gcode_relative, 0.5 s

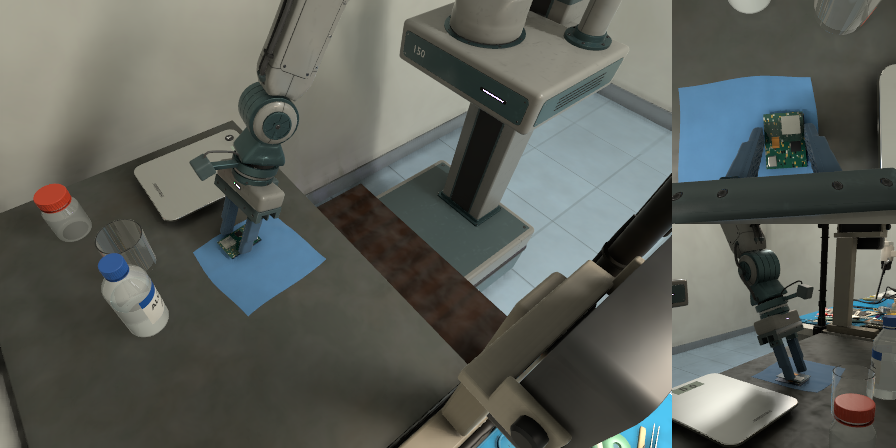R 698 64 23, 40 3 -92, 10 -99 2, 43. Camera 839 505 588, -40 -50 -77, -80 60 2

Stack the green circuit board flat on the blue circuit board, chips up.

G91 G1 X0.5 Y0.6 Z-7.8 A0.0 B0.0 C0.0 S38.0
